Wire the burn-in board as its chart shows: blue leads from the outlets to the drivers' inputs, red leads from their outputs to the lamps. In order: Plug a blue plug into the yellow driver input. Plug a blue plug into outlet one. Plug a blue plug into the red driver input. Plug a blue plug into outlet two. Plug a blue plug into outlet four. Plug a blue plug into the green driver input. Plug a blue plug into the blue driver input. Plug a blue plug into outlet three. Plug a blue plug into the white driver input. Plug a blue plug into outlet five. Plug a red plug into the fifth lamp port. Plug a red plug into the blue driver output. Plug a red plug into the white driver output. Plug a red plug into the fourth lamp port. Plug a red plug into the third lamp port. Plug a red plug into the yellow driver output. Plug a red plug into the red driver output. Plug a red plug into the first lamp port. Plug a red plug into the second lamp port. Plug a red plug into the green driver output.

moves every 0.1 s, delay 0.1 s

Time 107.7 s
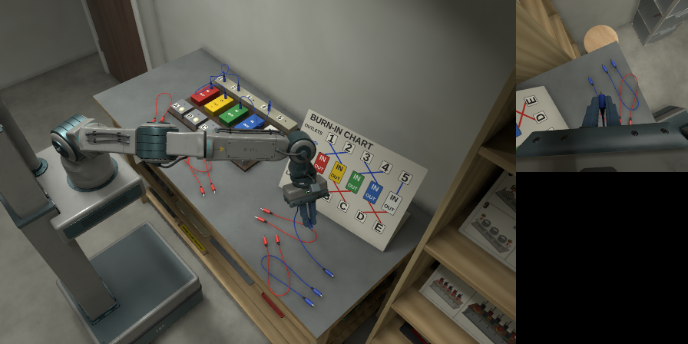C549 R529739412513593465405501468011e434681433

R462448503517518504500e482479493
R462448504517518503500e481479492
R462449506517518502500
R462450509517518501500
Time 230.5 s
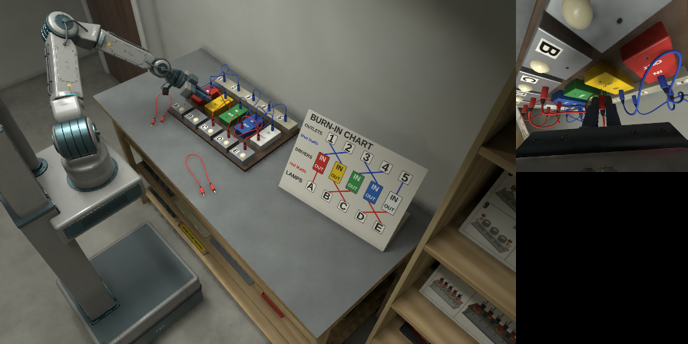C549 R448769584573568505494500600011e335679561

R501501500
R502505499
R502510498
R501511499
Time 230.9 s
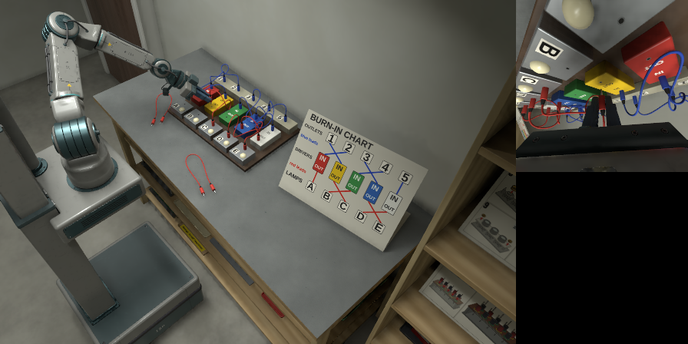C549 R448770584573568505494500600011e336680561

R500509500
R501507500
R501507500
R500506499
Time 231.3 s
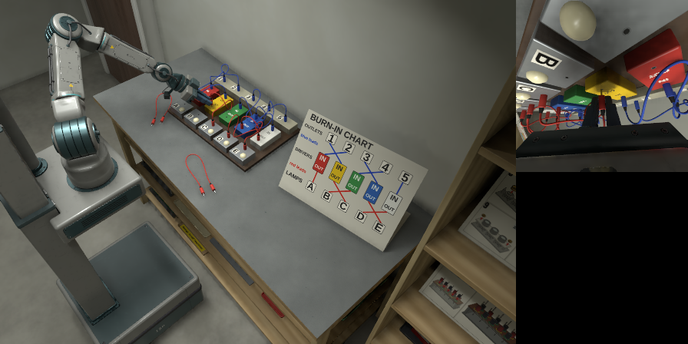C549 R449774584574568505494500600011e337681562

hold
hold
hold
R500505499
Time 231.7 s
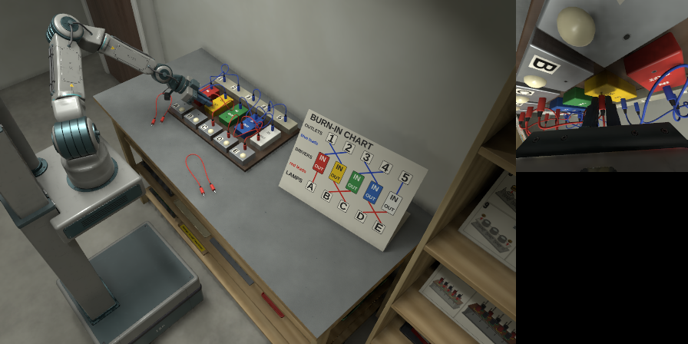C549 R449775584573568505493499600011e337682563

R500508499
R500511499
R500513500
hold
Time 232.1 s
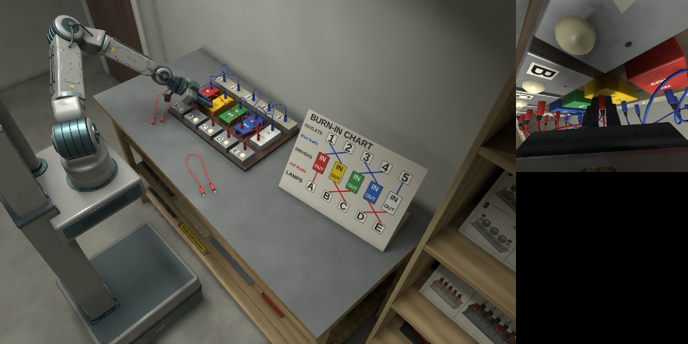C549 R449777584574567505493499600011e337684563

hold
R500505500
R501501500
hold
